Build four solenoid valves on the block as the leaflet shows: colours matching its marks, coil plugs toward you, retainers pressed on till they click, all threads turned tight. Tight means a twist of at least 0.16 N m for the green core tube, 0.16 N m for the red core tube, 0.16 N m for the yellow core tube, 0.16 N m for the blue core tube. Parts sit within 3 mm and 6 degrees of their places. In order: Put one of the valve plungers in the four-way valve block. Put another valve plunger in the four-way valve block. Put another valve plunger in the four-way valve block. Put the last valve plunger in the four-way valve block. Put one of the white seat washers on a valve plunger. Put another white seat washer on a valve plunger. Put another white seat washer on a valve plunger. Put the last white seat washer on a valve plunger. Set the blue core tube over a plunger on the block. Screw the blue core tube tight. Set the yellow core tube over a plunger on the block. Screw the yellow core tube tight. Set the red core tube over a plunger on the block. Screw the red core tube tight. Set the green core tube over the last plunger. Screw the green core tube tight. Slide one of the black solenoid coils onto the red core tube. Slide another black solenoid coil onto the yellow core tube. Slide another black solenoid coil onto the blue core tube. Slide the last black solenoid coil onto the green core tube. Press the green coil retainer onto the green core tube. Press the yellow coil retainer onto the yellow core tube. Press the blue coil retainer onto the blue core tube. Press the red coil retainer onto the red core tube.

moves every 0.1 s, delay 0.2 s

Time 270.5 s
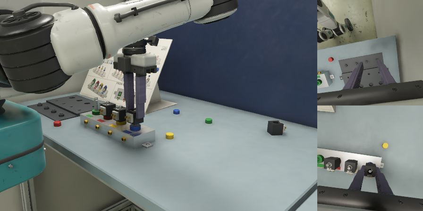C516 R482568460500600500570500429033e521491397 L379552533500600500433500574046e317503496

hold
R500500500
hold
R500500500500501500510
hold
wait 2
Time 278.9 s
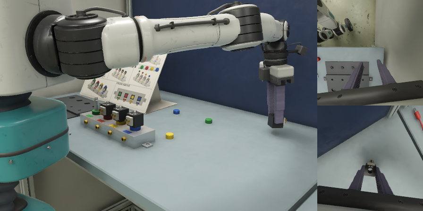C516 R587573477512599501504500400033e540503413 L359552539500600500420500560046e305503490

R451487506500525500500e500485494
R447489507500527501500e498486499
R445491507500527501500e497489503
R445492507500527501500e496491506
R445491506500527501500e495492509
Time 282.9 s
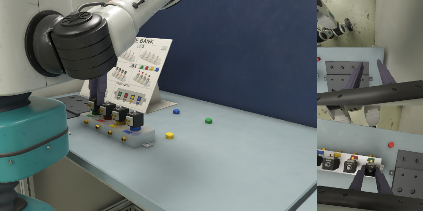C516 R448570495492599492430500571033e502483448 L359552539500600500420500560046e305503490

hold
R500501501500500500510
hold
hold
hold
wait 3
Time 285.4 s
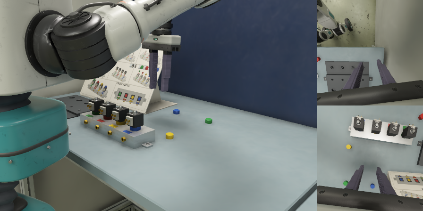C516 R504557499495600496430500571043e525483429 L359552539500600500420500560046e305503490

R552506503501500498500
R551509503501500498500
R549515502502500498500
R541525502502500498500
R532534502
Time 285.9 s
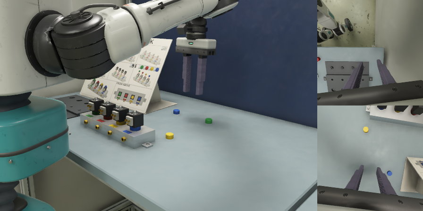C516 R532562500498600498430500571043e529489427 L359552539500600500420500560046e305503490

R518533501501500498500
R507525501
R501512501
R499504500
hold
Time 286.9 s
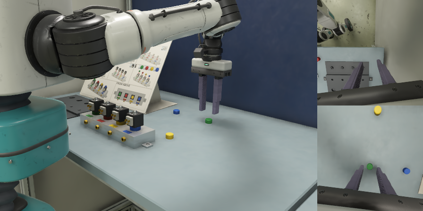C516 R541578501500600500430500571043e531498428 L359552539500600500420500560046e305503490

R500518500
R500512500
R500507500
R500502500
hold
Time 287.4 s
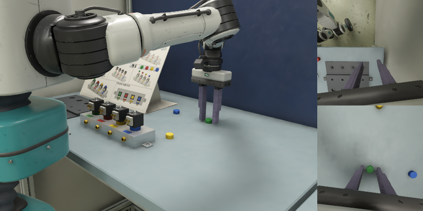C516 R542586501500600500430500571043e531502429 L359552539500600500420500560046e305503490

hold
R500500500500500500460
R500500500500500500460
R500500500500500500460
hold
R500500500500500500465
hold
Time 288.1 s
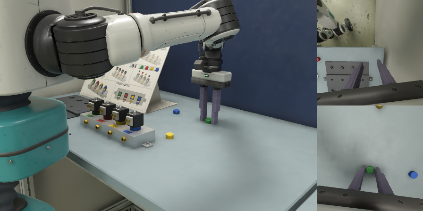C516 R542586501500600500430500571023e531502429 L359552539500600500420500560046e305503490

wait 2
R500488500
R498476500e499486497
R486473499e499481495
R472477498e498480495
R460481498e498483495
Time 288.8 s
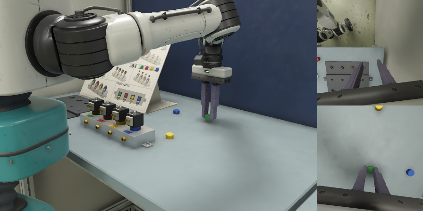C516 R541579501500600500430500571023e531497427 L359552539500600500420500560046e305503490

R450484498e496484498
R446485498
R446486497
R447487497
R446488497
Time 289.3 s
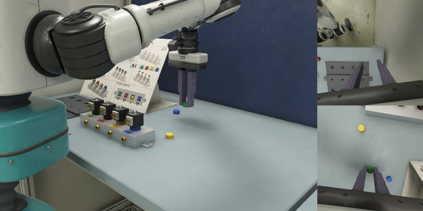C516 R516569500501600500430501571023e528487427 L359552539500600500420500560046e305503490

R446487498
R446488497
R446488497
R446489497e477486514
R446489498
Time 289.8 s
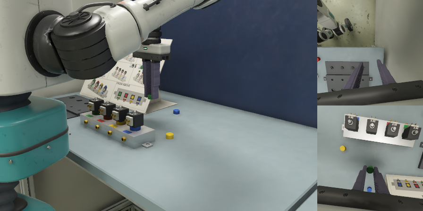C516 R487563498501600500430501571023e520481433 L359552539500600500420500560046e305503490

R446490498
R446491497
R448494497
R460501498
R475506499
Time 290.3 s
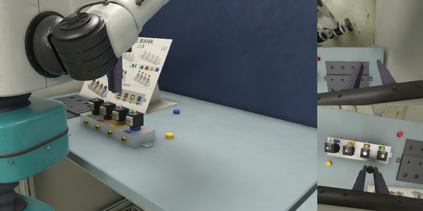C516 R457557496501600500430501571023e504475442 L359552539500600500420500560046e305503490

R489506500
R497502500
hold
hold
R500504500
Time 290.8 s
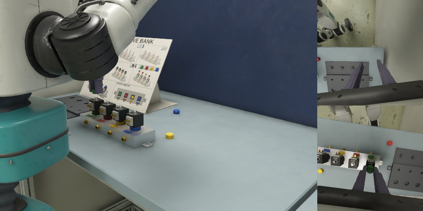C516 R448559495500600500430500571023e500476445 L359552539500600500420500560046e305503490

R500508500
R500508500
R500506501
R500506500
R500506500
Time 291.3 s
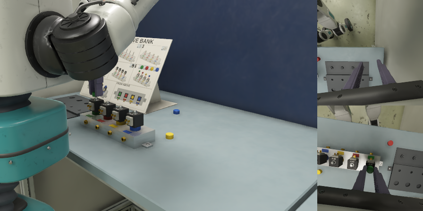C516 R447562496500600500430500571023e500477445 L359552539500600500420500560046e305503490

R500504500
hold
hold
hold
R500503500
R500505500
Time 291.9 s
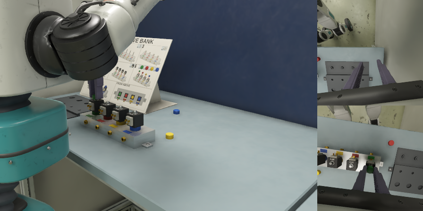C516 R447564495500600500430500571023e500478446 L359552539500600500420500560046e305503490

R500506501
R500508501
R500509500
R500511500
hold
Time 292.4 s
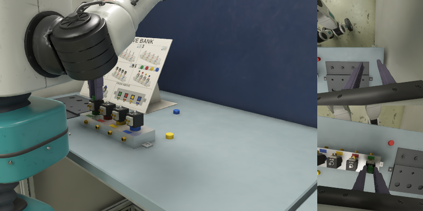C516 R447564495500600500430500571023e500478446 L359552538500600500420500560046e305503490

R500510501500500500500
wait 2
R500506501
R500502501
R500500501
R500497501
hold
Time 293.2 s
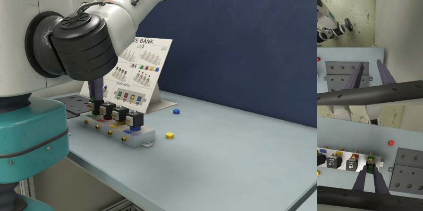C516 R448564495500600500430500571023e500478446 L359552539500600500420500560046e305503490

hold
R500498501
R500500501500500500513
hold
hold
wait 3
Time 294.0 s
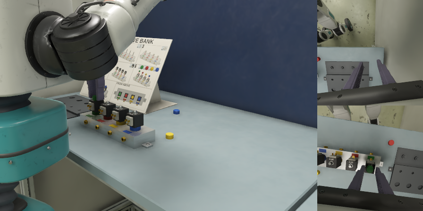C516 R448564496500600500430500571036e500478446 L359552539500600500420500560046e305503490

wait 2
R500488500
R502477499500500500508
R511477494
R523484488
R534492483
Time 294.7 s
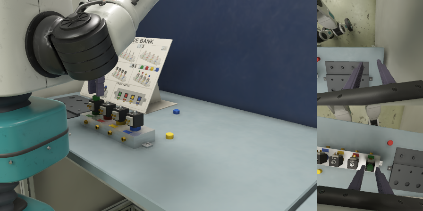C516 R448558495500600500430500571036e502475443 L359552539500600500420500560046e305503490

R541498480e532495472
R544502478
R544504477
R544505477
R544506478
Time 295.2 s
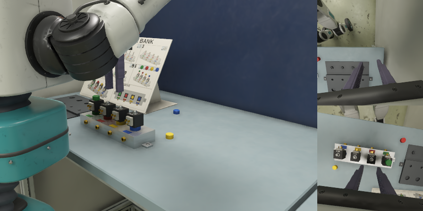C516 R469556485500600501430499571044e519474428 L359552539500600500420500560046e305503490

R543507478
R543509478
R543512479e521510466
R541517480
R535526483
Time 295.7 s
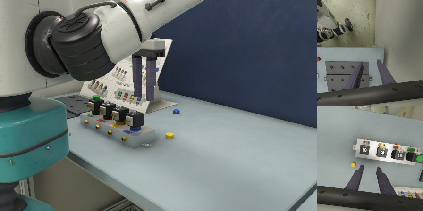C516 R493560473500600500430499571044e534479409 L359552539500600500420500560046e305503490

R527533486
R515531492
R505524497
R501513500
hold
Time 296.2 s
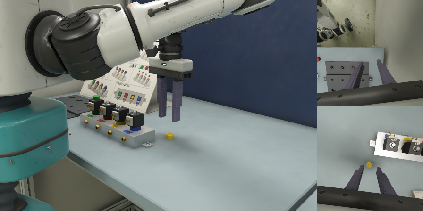C516 R507574466500600500430500571044e540488402 L359552539500600500420500560046e305503490

hold
hold
R500506500
R500513499
R500517499
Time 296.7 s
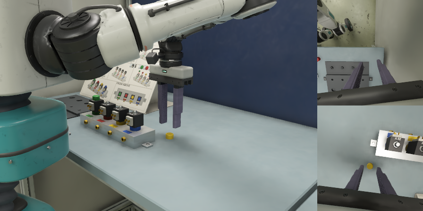C516 R507577466500600500430500571044e540488403 L359552539500600500420500560046e305503490

R500516500
R500514500e502510502
R500511500e503511500
R500506500
R500502500
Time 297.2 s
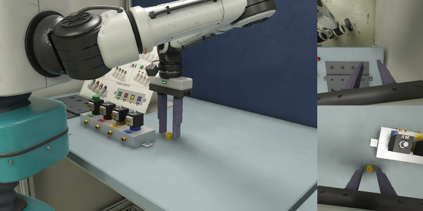C516 R507585466500600500430500571044e541493404 L359552539500600500420500560046e305503490

hold
R500500500
R500500500500500500460
R500500500500500500460
R500500500500500500460
R500500500500500500469
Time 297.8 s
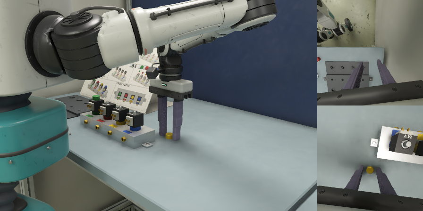C516 R507586466500600500430500571031e541493404 L359552539500600500420500560046e305503490

hold
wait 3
R500487500
R500475500
R499468500
R498465501
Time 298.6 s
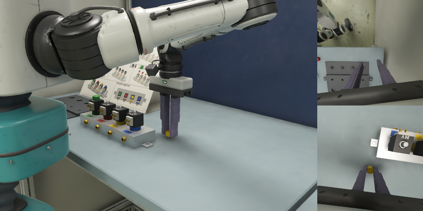C516 R507580466500600500430500571023e541492403 L359552539500600500420500560046e305503490

R492461502
R483460503
R472467504e489479512
R463476506
R457484507
